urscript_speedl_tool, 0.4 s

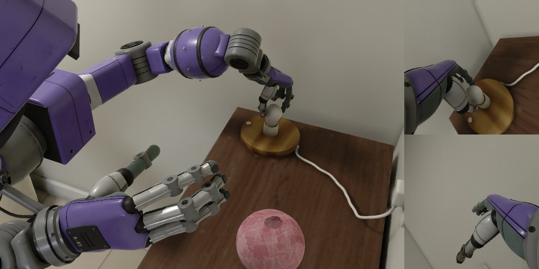R -25 329 346, 72 -16 68, 59 -39 -71, 96, tips 15 -12 123, 21 106 124, 4 106 125, -13 107 122. L 182 638 864, 0 100 0, -82 0 -58, 23, tips 8 -19 124, 21 -71 125, 6 -44 69, -10 -42 61. Camera 730, 0 64 77, 100 -1 0

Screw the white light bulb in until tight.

speedl(in_tool([0.000, 0.000, 0.000, 0.00, 0.00, 0.00]), a=5) # right
rq_move(0) # right
set_thumb([0.000, 0.000, 0.000]) # right
set_index([0.000, 0.000, 0.000]) # right
set_middle([0.000, 0.000, 0.000]) # right
set_ring([0.000, 0.000, 0.000]) # right
speedl(in_tool([0.000, 0.000, 0.000, 0.00, 0.00, 0.00]), a=5) # left
rq_move(255) # left
set_thumb([-0.015, -0.013, 0.002]) # left
set_index([0.014, 0.013, 0.000]) # left
set_middle([0.000, 0.000, 0.000]) # left
set_ring([0.000, 0.000, 0.000]) # left
